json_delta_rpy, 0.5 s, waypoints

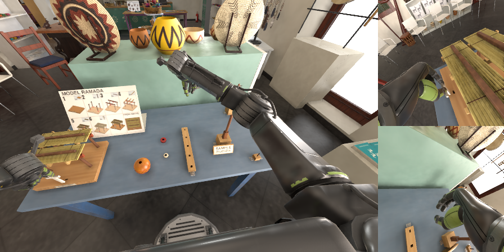R 665 -90 1054, 7 1 -100, 76 -65 5, 16, tips 15 31 124, 24 62 125, 6 62 125, -10 40 66, -21 39 59. L 387 554 885, 26 1 -96, 4 -100 0, 0, tips 15 -37 124, 16 -59 125, 7 -44 70, -9 -40 63, -20 -38 55. Base. Head -8 48. Camera 102 -8 1422, 66 -10 -74, -14 -99 0

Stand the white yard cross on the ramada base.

{"right": {"position": {"x": -0.1, "y": -0.9, "z": 0.2}, "rotation": {"roll": 0.1, "pitch": 0.5, "yaw": 0.0}, "grip": 0.16, "thumb": {"thumb_x": 0.0, "thumb_y": 0.1, "thumb_z": 0.0}, "index": {"index_x": -0.3, "index_y": 0.8, "index_z": 0.0}, "middle": {"middle_x": 0.0, "middle_y": 0.1, "middle_z": 0.0}, "ring": {"ring_x": -0.1, "ring_y": 0.5, "ring_z": -0.2}, "little": {"little_x": 0.2, "little_y": 0.0, "little_z": 0.0}}, "left": {"position": {"x": 14.3, "y": 2.0, "z": -3.0}, "rotation": {"roll": -0.3, "pitch": -0.8, "yaw": 2.1}, "grip": 0.01, "thumb": {"thumb_x": 1.4, "thumb_y": -12.8, "thumb_z": -4.3}, "index": {"index_x": 1.8, "index_y": 11.8, "index_z": -4.3}, "middle": {"middle_x": -0.1, "middle_y": 0.1, "middle_z": -0.2}, "ring": {"ring_x": -0.1, "ring_y": -0.1, "ring_z": 0.1}, "little": {"little_x": -0.1, "little_y": -0.2, "little_z": 0.6}}, "base": {"forward": 0.0, "left": 0.1, "turn_left": 0.0}}
